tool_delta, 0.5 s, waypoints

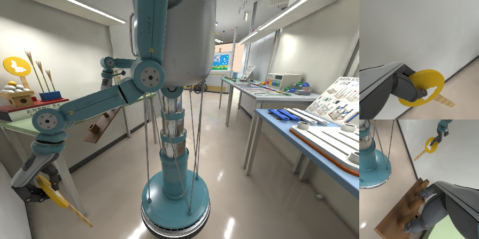R -439 184 821, -5 91 41, -19 39 -90, 78, tips 15 3 125, 22 97 127, 5 96 126. L -394 337 287, 9 98 17, 56 -19 80, 3, tips 16 -37 125, 22 -55 126, 4 -56 125. Base. Camera 1036, -1 37 93, 100 1 0

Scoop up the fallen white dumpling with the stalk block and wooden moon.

R459465433501508520485t500517500i498496501m501489499 L500501500500499500497t503478492i498515494m500508496 B500500500
